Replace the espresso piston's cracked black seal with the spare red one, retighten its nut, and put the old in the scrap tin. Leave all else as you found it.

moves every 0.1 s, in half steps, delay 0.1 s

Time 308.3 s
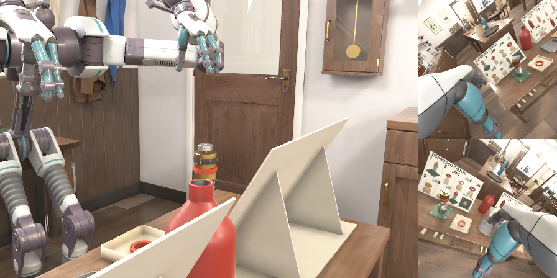C512 R410519459500600500570500428119t521486652i530630654m506630655e291520474 L488512559500600500429500571119t522514652i530370654m506370654e500504679

hold
B503501502
B512504506
B525508512
B537513518
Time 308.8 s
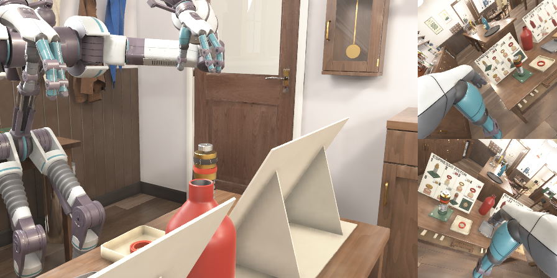C512 R414519459501600499571499429119t521486652i530630654m506630655e294520473 L491511559501600500429500570119t522514652i530370654m506370654e502504679

B547516522
B554519526
B558521528
B559521529
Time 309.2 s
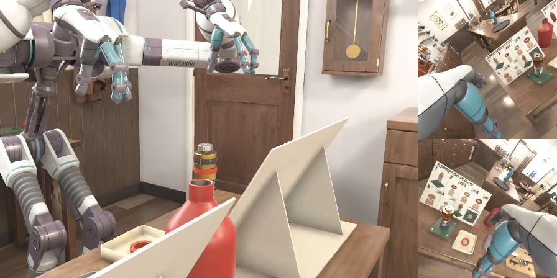C512 R448520456500600500576500434119t521486652i530630654m506630655e323520462 L518512561500600500424500565119t522514652i530370654m506370654e517504681

B558521529
B555520527
B549517524
B541514520
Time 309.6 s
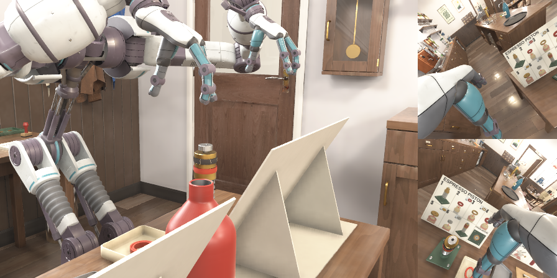C512 R488520455500600500581500441119t521486652i530630654m506630655e363520451 L548513566500600500419500558119t522514652i530370654m506370654e538504686

B530511515
B519507509
hold
hold
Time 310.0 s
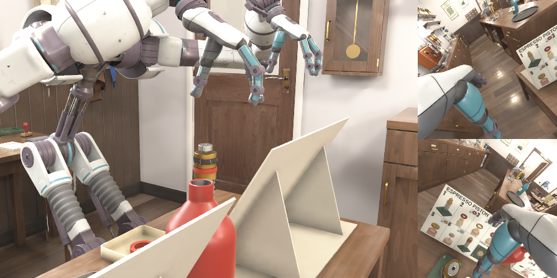C512 R507520457499600500583500444119t521486652i530630654m506630655e385520446 L563513570499600500416499555119t522514652i530370654m506370654e549504690

hold
hold
hold
hold
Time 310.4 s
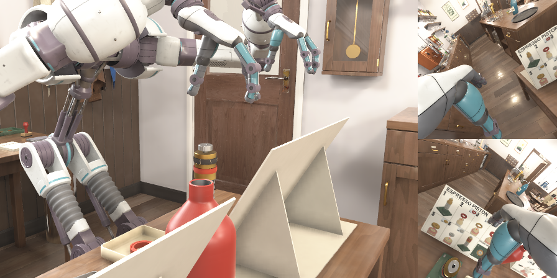C512 R505519457500600499583500444119t521486652i530630654m506630655e385520446 L561512570500600500416500555119t522514652i530370654m506370654e549504690

hold
hold
hold
hold
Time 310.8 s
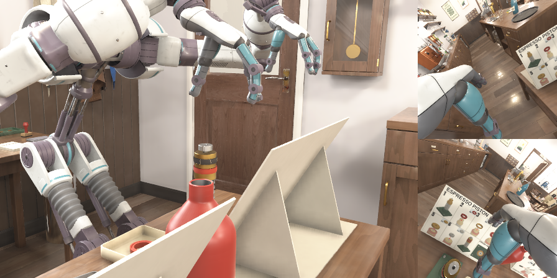C512 R505519457500600500583500444119t521486652i530630654m506630655e385520446 L561512570500600500416500555119t522514652i530370654m506370654e549504690

Ri501500500m501500500
Ri503500500m502500500
Ri503500500m503500500
hold
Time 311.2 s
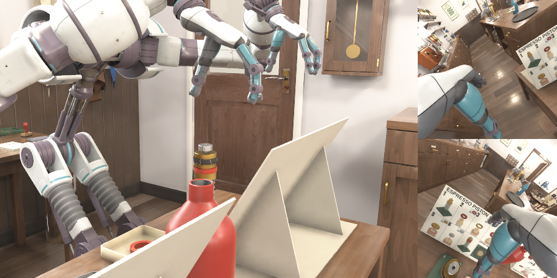C512 R506520457500600500583500444119t521486652i532629654m507630655e385520446 L562512570500600500416500555119t522514652i530370654m506370654e549504690

hold
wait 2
R500500500500504500500i501499501 L496500501
R499500503500522500500t500503501i501494501m500496500 L476500504t500497501i500503501m500504500
R496502508500546500500t500507501i500490501m500493500 L451502506t500493501i500507501m500507500
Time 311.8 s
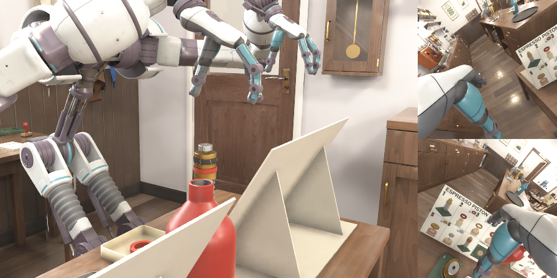C512 R505520457500600500581500442119t521486652i534629654m509630655e386520446 L561512570500600500416500555119t522514652i530370654m506370654e549504690

R494502513501570502500t500510501i500489500m500490500 L429508510t500490501i500510501m500510500
R494502515501584502500t500510500m500490500e559456501 L420514513t500490500i500510500m500511500
R496502512498572501500t500510500i500495499m500489500e541434496 L437520509t500490500i500509500m500511500
R496498508496552501500t500510500i500493500m500489500e523420494 L462522507t500490500i500510500m500511500
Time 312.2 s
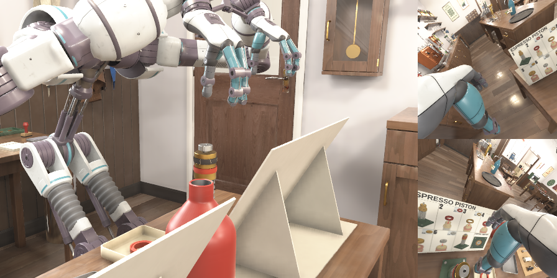C512 R504520459500600501542501409098t522498653i534615655m509618654e394517447 L546514572501600500416500555098t522502653i530383655m506383654e549505690

R498502507499542503500t500511500i500491500m500489500e515404495 L475524502501502502500t500489500i500510500m500510500
R498502505501538502500t500511500i500489500m500489500e508392497 L477524502t500489500i500510500m500510500
R496498506501538502500t500511500i500489500m500489500e507392502 L480524503t500489500i500510500m500511500
R496498506501542502500t500511500i500489500m500489500e515394507 L482524504t500492500i500505500m500503500
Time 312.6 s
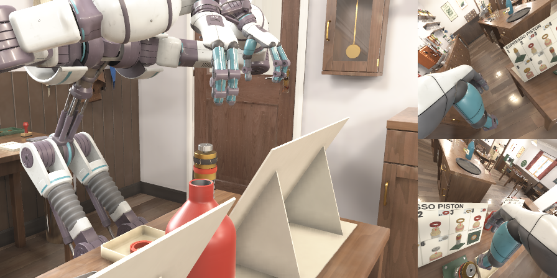C512 R504521460500600500511500401072t522512653i533604655m509604655e397497446 L540519573500600500417500556072t522488653i530396655m506396654e548506691

R496500508501546502500t500510500i500490500m500489500e522394516 L486524503t500501500i500500499m500501500e497504503
R498500507500546500500t500509500i500495500m500495500e529398522 L488524502t500501500i500501500m500502500
R496500506500546500500t500502500i500495500m500495500e527408524 L488526502t500498500i500502500m500501500
R494500508501560502500t500502500e541402534 L486524503t501480498i500513499m500506499
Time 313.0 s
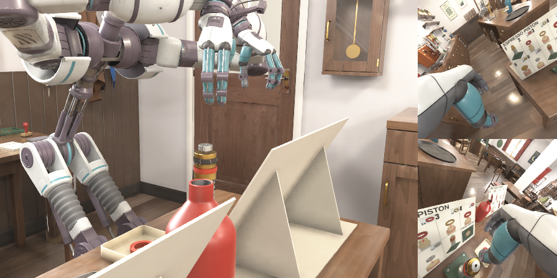C512 R503521462500600500477500403049t522523653i533593655m509593655e401475448 L537525573500600500417500556065t522485653i530399655m506400655e548508692

R494502513501580502500t500500499i500498500m500499500e559396547 L485526501t500499500i500501500m500502500
R494500515499594503500t501511499i500494499m500495499e565404554 L492520501t500496500i500503500m500503500
R494500515499598504500t500502500i500499500m501500500e560424551 L496510501t499508501i500495501m500499501
R494502513501598504500t500506499i500497499m500497499e552454539 Lm500499500
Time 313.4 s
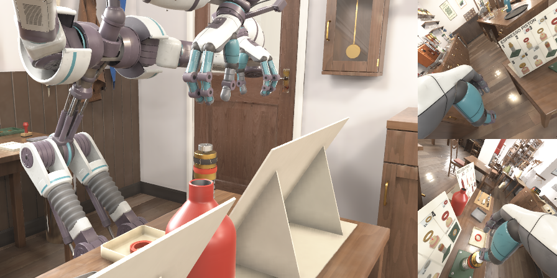C512 R501521464501600500425500434039t522529653i534588654m509588654e412454457 L535529574500600500417500556053t522478653i530405655m506403654e547510693

R492502513501598502500t499496500i500503500m500502500e538480525 Li500497500
R492504513503600501500e522500509
R492504513503600501500t500496501e510510499
R494504515503598501500e492518488
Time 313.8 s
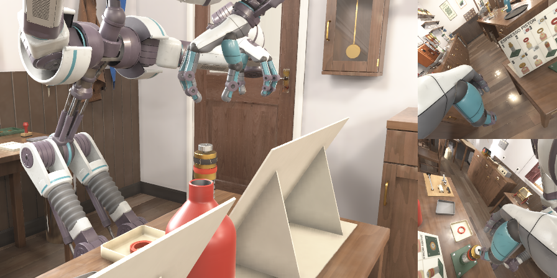C512 R499521467501600499400501503043t521526653i533590654m509590654e419448463 L534529574500600500417500556059t521482654i530402655m506402654e547510693

R493504517503598501500e473526478
R493504515504598501500e457524473
R492504513504598499500e441520470
R491508511504600499500e421534462
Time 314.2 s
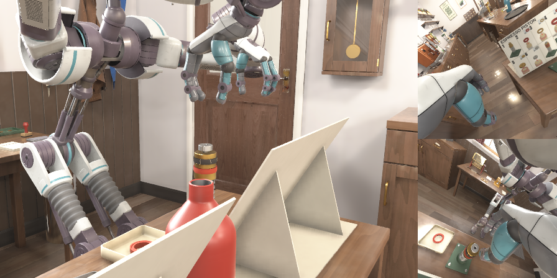C512 R498522470500600499428501570044t522525653i533590654m509590654e414451460 L534530574500600500417500556059t521482654i530402655m506402654e547510693

R491512511504600499500e405560452
R493522509504598499500e393566454
R496530506503598497500e391550466
R498538505503596497500e395550473
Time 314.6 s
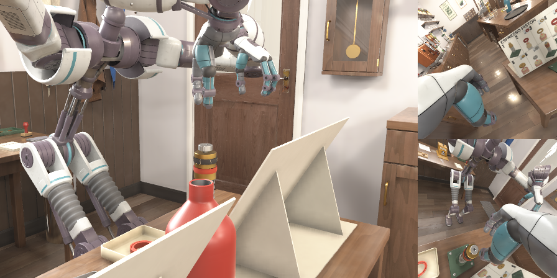C512 R496526472499600499495501600044t522525653i533590654m509590654e396460451 L534529573500600500417500556059t521482654i530402655m506402654e547510693

R499540503501590496500e398544480
R498540501501578496500e411540486
R499532503501566496500e427536491
R501528502501552496500e444522496
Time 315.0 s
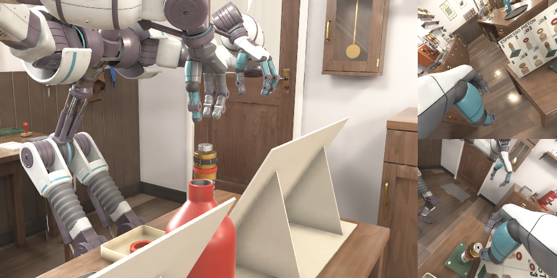C512 R496534473498600499555501583044t522525653i533590654m509590654e377468448 L534529574500600500417500556059t521482654i530402655m506402654e547510693

R500520500501540496500e457518498
R500512500501524496500e472520497
hold
hold
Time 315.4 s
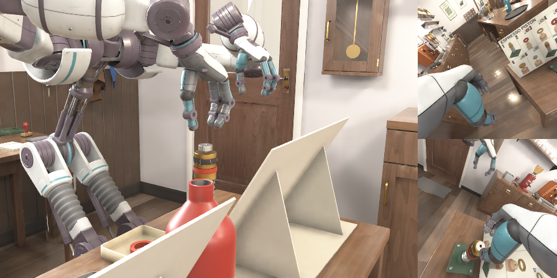C512 R496538473500600500574500567044t522525653i533590654m509590654e368472447 L534529574500600500417500556059t521482654i530402655m506402654e547510693

R502500499499500498500
hold
Rt500501500
R500510500t500504500i500497500m500497500
R499526498t500506499i500498500m500498500
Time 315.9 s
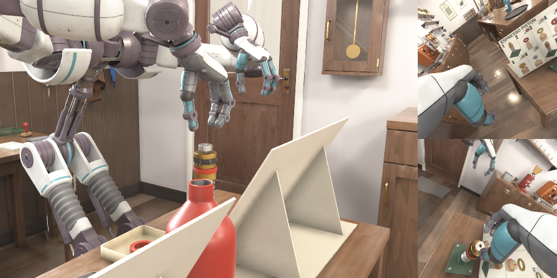C512 R496538473501600500575500567044t522526653i533590654m509590654e368472447 L534529574500600500417500556059t521482654i530402655m506402654e547510693

R501536497t501520496i499491499m500492498
R501538497t500501500i500499500m500499500
R499534498t500505499i500497499m500497499
R500530500t499491502i501502501m500502502
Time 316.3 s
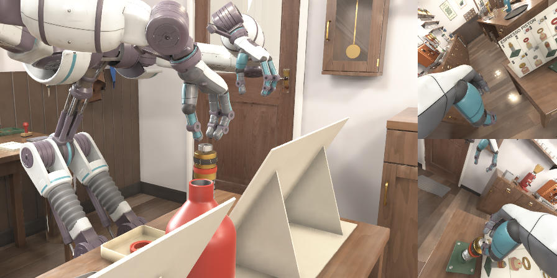C512 R496545472500600500574500567028t522536652i533585654m509585653e368475446 L534530573500600500417500556059t521482654i530402655m506402654e547510693

R500526500m500501501
R500522500
R500514500
R500506500
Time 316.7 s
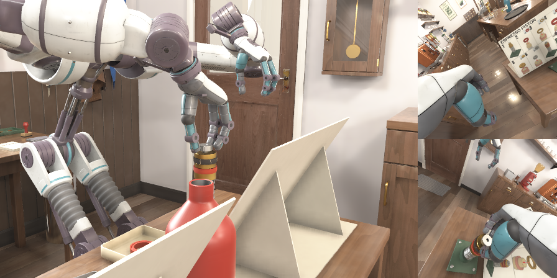C512 R496551472500600500574500567035t521530653i534586655m509586654e369477446 L534529574500600500417500556059t521482654i530402655m506402654e547510693

hold
hold
Rt500503500i500497500m500498500
Rt500505500i500494500m500495500
Rt500505500i500494500
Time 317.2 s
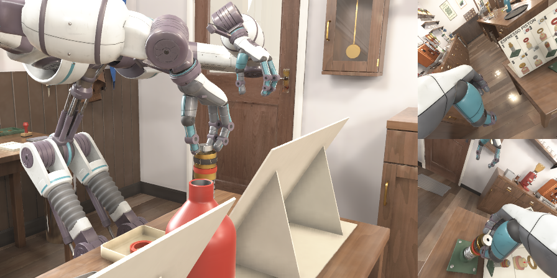C512 R496551472501600500574500567033t521531653i534585655m509585654e369477446 L534529574500600500417500556059t521482654i530402655m506402654e547510693

Rt500505500i500494500m500495500
Rt500499500i500497500m500495500
Ri499499499m500499500
Rt501514497i498492498m500495498
Rt503527492i498486495m499489495
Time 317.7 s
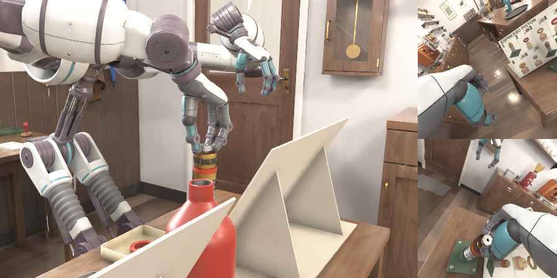C512 R496551473501600500574499567026t521533653i534580655m509580655e369477446 L534530574500600500417500556059t521482654i530402655m506402654e547510693

R499502498500498500500t503532489i498482494m499486494
R500500500500486500500i497481494
R500500500498470501500t503531489i497480493m499486494e527498499
R500500500498452501500
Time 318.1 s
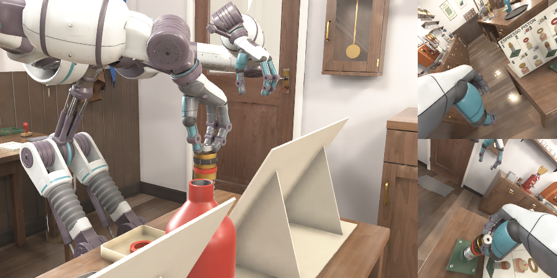C512 R496551472501600500569499572022t522537653i534580655m508579654e370478446 L534529573500600500417500556059t521482654i530402655m506402654e547510693

R500500500498436501500t502532488i496478493m500485494
R501500502501414502500t499532488m500486494
R499502503501396502500e610502506
R499502503499390503500
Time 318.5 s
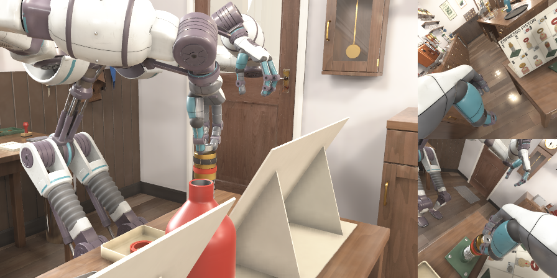C512 R496551472502600501522499597021t525537653i533580656m508577654e382479445 L534529573500600500417500556059t521482654i530402655m506402654e547510693

R499502503498388501500
R499502503498388501500e607496522
R499504503496388501500
R499502503496388501500t499533487e583484526
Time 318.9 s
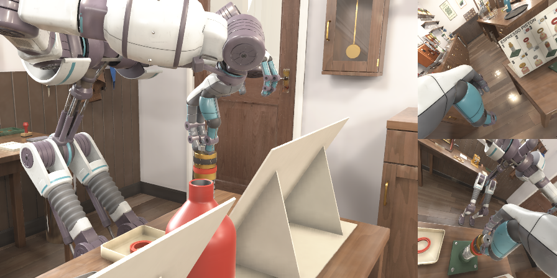C512 R496551472502600502443499582021t523536653i533579656m508577654e404479448 L534530573500600500417500556059t521482654i530402655m506402654e547510693

R499504503496388501500e572460530
R499504503496388501500
R497504503496390499500
R497504503497390499500t498534487m501488495
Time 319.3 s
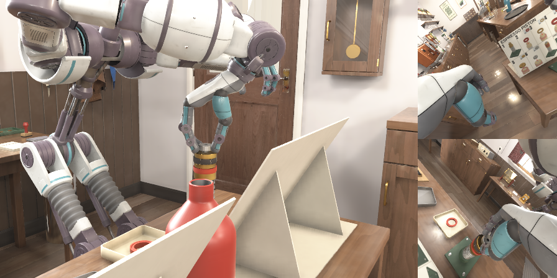C512 R497550472500600502401499513021t523536653i533579656m508577653e418474454 L535530574500600500417500556059t521482654i530402655m506402654e547510693

R496504501497388497500e490478501
R496504501497388497500
R496504501499388496500
R496504501499390498500e442484484
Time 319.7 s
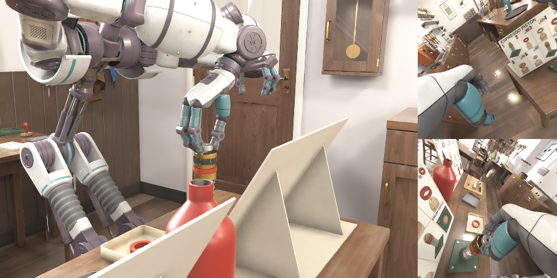C512 R497550472499600501423499436022t522536653i533579656m510578654e417470454 L534530574500600500417500556059t521482654i530402655m506402654e547510693

R496504501499390498500
R496504501501388497500e403490476
R496502499502388495500
R494502500502388495500e371514477
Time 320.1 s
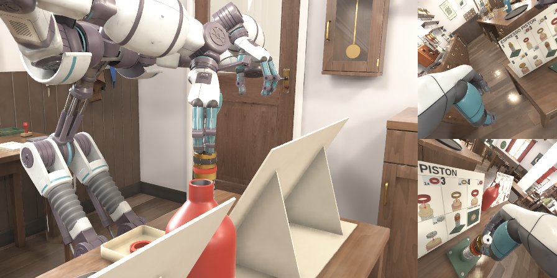C512 R497550472498600499496499400022t521536653i534579656m510578654e403467451 L534530574500600500417500556059t521482654i530402655m506402654e547510693

R494502500503390497500
R496502499503396497500e372534485
R496502499505400496500
R496502499505410496500e402528498
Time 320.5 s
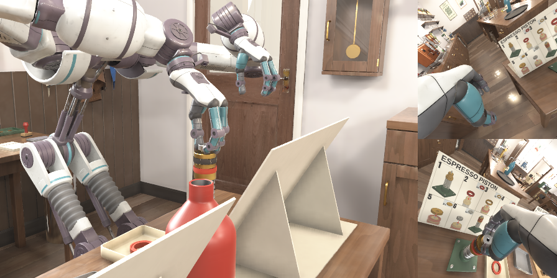C512 R497550473498600498568500427022t521536653i534580656m510578654e378471447 L534529574500600500417500556059t521482654i530402655m506402654e547510693

R496500499503422497500
R496502499503428497500
R497500499504450499500
R497500497504480499500
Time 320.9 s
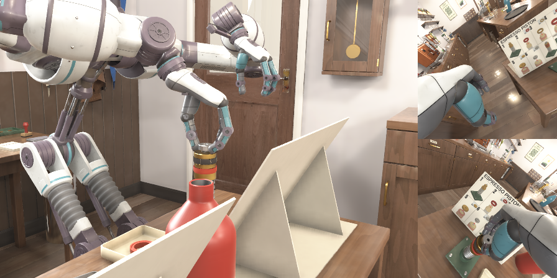C512 R496551473500600498597500475022t520537653i534580656m510579654e363476446 L534530574500600500417500556059t521482654i530402655m506402654e547510693

Rt501532488
R499500498502500499500
Rt501529490i498481493m499487495
Rt500514496i499491497m499494498
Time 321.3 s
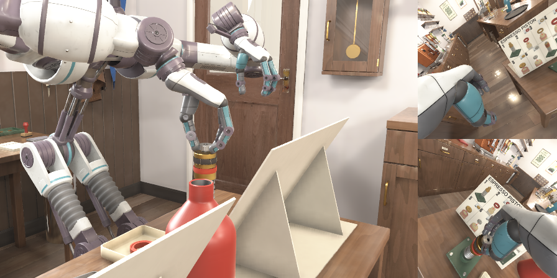C512 R496551473500600499598500480022t520537653i534580656m510579654e361477447 L534530574500600500417500556059t521482654i530402655m506402654e547510693

Rt500499500i499500500m500500501
Ri499501500m500501500
Ri499501500
Rt499500500i500502500m500501499
Rt499498500i500503500m500501500
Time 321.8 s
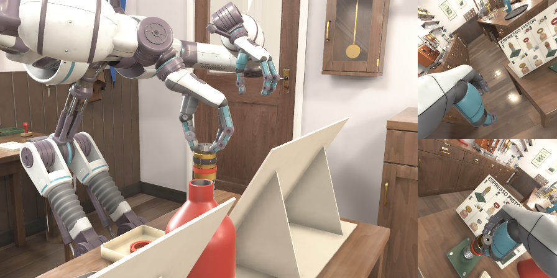C512 R496551472500600499598500480026t521535653i534581656m510581654e361477447 L534529574500600500417500556059t521482654i530402655m506402654e547510693

R498500501500522500500t500495500i500507500m500505500e506510498
R500500500500552500500t500493500i500507499m500507500e521518495
R501502502500572500500t501496500i500503499m500505500
R503502501500584500500t501499500i500500499
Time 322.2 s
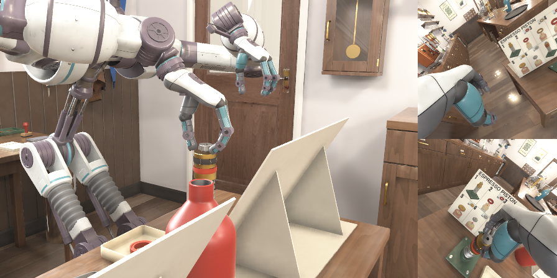C512 R496551472500600500590500456037t520529653i534588655m510587654e363479446 L534529573500600500417500556059t521482654i530402655m506402654e547510693

R503500501499590503500i500498499m499500500
R503502501499598503500i500499500m499499500e609468505
R503500501497606503500i500499500m500499500
R503500501497610503500
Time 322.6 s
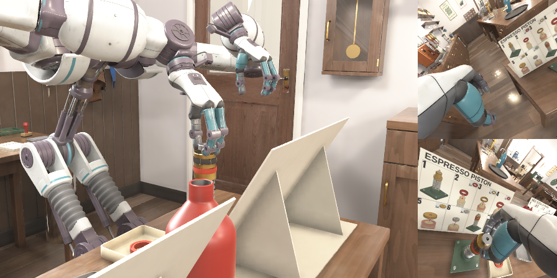C512 R496551472501600501541501409037t521529653i534587654m509587654e379476446 L534530573500600500417500556059t521482654i530402655m506402654e547510693

R503500501498610505500e627472524
R501502502498610505500e621444537
R503498501498610505500e607446539
R502496499498610505500
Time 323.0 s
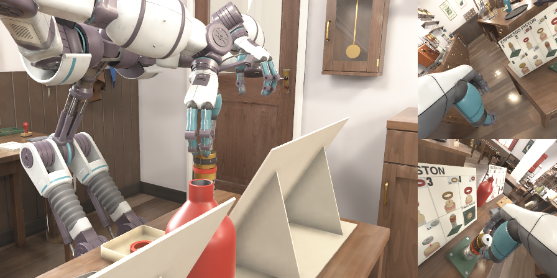C512 R496551472501600501461501408037t521529653i534586654m509587654e404469450 L534529573500600500417500556059t521482654i530402655m506402654e547510693

R500498500499610504500e569508521
R499502498499610504500
R501500497499612504500e532518508
R500502500501612504500 L500500500
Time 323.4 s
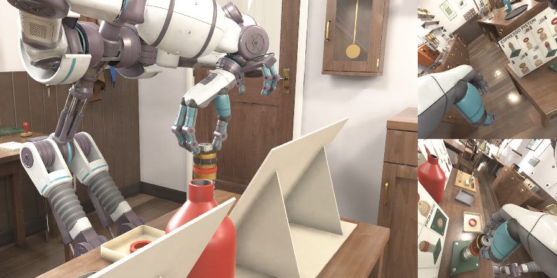C512 R496551472501600500406501466036t521529653i534586654m509587654e418469455 L534530574500600500417500556059t521482654i530402655m506402654e547510693

R500498500501610502500
R499500498503610501500e476518487
R499500498503610501500
R499498498503610501500
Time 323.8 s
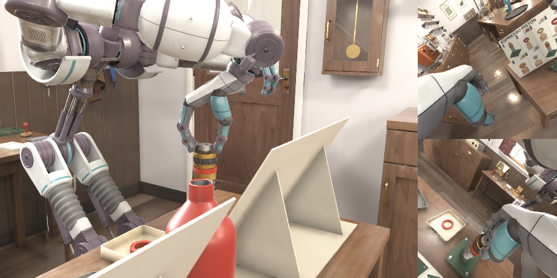C512 R496551472500600500411500546036t521529653i534586654m509587654e418473454 L535529574500600500417500556059t521482654i530402655m506402654e547510693

R500498500502612499500e428508476
R499500498502612499500
R499498498502610499500
R497498499501610497500e387504480
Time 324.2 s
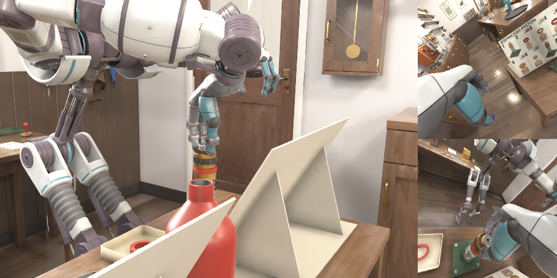C512 R496551472499600499473501596036t521529653i534586654m509587654e404475449 L534530574500600500417500556059t521482654i530402655m506402654e547510693

R497498499501612497500
R498498501503608497500e385492493
R498498501503600497500
R500496500501586496500
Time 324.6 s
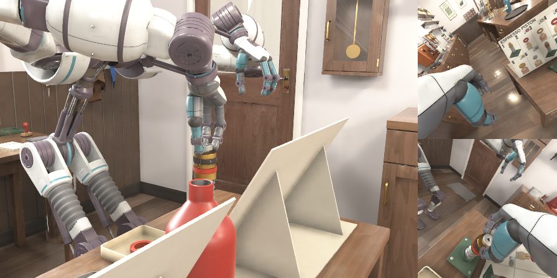C512 R496551472498600499550501586037t521529653i534586654m509587654e381474446 L534530573500600500417500556059t521482654i530402655m506402654e547510693

R500496500501550496500
R501498502
R502502499501504497500
hold
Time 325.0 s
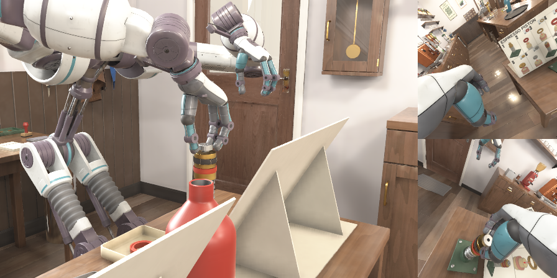C512 R496550472500600500574500567036t521529653i534586654m509587654e371472447 L534529574500600500417500556059t521482654i530402655m506402654e547510693

hold
Rt500502500i500498500m500498500
Rt500504500i500495500m500495500
Rt500504500
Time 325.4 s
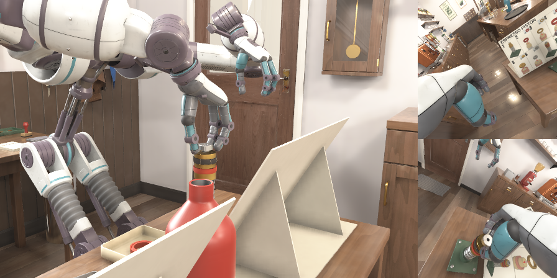C512 R496551472500600500575500566034t521530653i534585654m509585654e370472447 L534529574500600500417500556059t521482654i530402655m506402654e547510693

R500500500t500504500i500495500m500495500
Rt500504500i500495500m500495500
Rt500500501i500495500m500495500
Rt501500500i500499500m500499500
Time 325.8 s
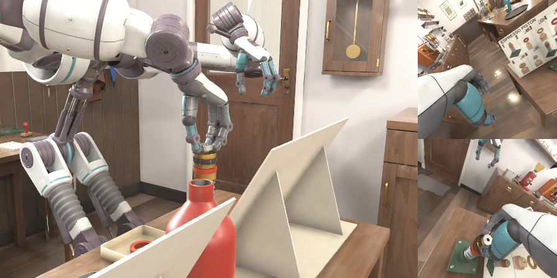C512 R496550472500600500575500566025t521534654i534579655m509580655e370472447 L534529574500600500417500556059t521482654i530402655m506402654e547510693

Rt501514496i499495498m499494497
Rt503528491i498489496m499489495
Rt504534487i498485494m499485493
R500500500500490500500m499485493
R500500500500458500500t503532488i497484495m499483493
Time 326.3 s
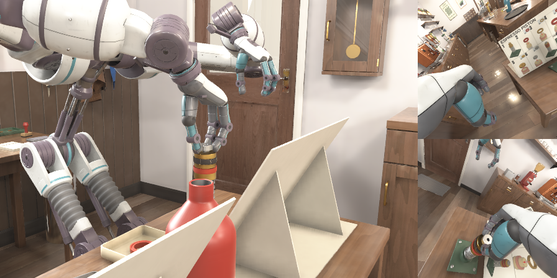C512 R496551472500600500575500567021t522537653i534578654m509579654e370472447 L534530573500600500417500556059t521482654i530402655m506402654e547510693

R500500500500426500500e564510497
R501500502500406500500
R501500502500396500500
R501500502498390501500
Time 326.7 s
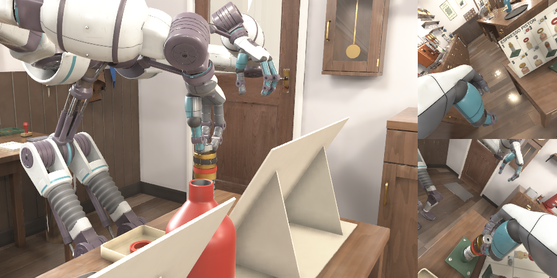C512 R496551472501600500536499593021t522537653i533578654m508578654e382475446 L534529573500600500417500556059t521482654i530402655m506402654e547510693

R501502502499390503500e617494519
R501502502499390503500
R501502502496390501500
R499502503496388501500e585492526
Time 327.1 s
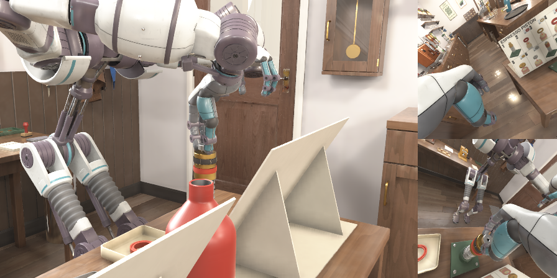C512 R496550472502600502456499590020t522536653i533577654m508578654e404475449 L535530573500600500417500556059t521482654i530402655m506402654e547510693

R499502503496388501500e568484525
R499502503496390501500e555456530
R497502503496390501500t500533488m500486494
R496502501496390501500
